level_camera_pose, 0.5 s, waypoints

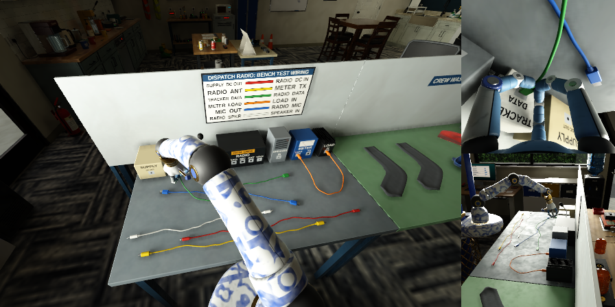R -252 687 598, -4 96 28, -94 6 -33, 2, tips 0 -14 133, 2 2 133, -8 6 133. Base. Head -10 42. Camera 722, 0 67 74, 100 0 0
R437672399496596528406506467002t500500500i500500500m500500500 B500500500 E500500

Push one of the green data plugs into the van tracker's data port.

R437671403496596529406506466001t500513491i484490485m515489486
